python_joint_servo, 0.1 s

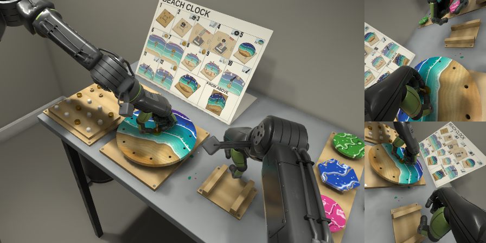R joints 98 42 -96 86 107 -54 -19, 553 -126 78, 0 0 -100, 50 86 0, 10, tips 17 29 106, 17 65 107, 6 43 74, -10 40 66, -22 39 60. L joints 113 37 -119 113 65 -50 69, 496 93 36, 0 1 -100, -94 34 1, 11, tips 17 -27 106, 18 -63 108, 6 -44 74, -10 -40 65, -21 -39 59. Torso joints 338. Base. Camera 204 -349 571, 48 56 -68, 79 -61 6
right.servo_j([1.716, 0.725, -1.673, 1.507, 1.875, -0.950, -0.327])
right.gripper.move(0.010)
right.move_thumb(0.017, 0.029, 0.106)
right.move_index(0.017, 0.065, 0.107)
right.move_middle(0.006, 0.043, 0.074)
right.move_ring(-0.010, 0.040, 0.066)
right.move_little(-0.022, 0.039, 0.060)
left.servo_j([1.969, 0.642, -2.078, 1.979, 1.133, -0.877, 1.199])
left.gripper.move(0.011)
left.move_thumb(0.017, -0.027, 0.106)
left.move_index(0.018, -0.063, 0.108)
left.move_middle(0.006, -0.044, 0.074)
left.move_ring(-0.010, -0.040, 0.065)
left.move_little(-0.021, -0.039, 0.059)
torso.move(0.338)
base.move(0.000, 0.000, 0.000)

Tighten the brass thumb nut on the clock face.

right.servo_j([1.717, 0.725, -1.673, 1.508, 1.874, -0.950, -0.326])
right.move_thumb(0.018, 0.028, 0.106)
right.move_ring(-0.010, 0.040, 0.065)
right.move_little(-0.021, 0.039, 0.060)
left.servo_j([1.969, 0.652, -2.080, 1.975, 1.151, -0.850, 1.144])
left.gripper.move(0.000)
left.move_thumb(0.019, -0.045, 0.099)
left.move_index(0.021, -0.048, 0.098)
left.move_middle(0.006, -0.044, 0.071)
left.move_ring(-0.010, -0.040, 0.063)
left.move_little(-0.021, -0.039, 0.057)
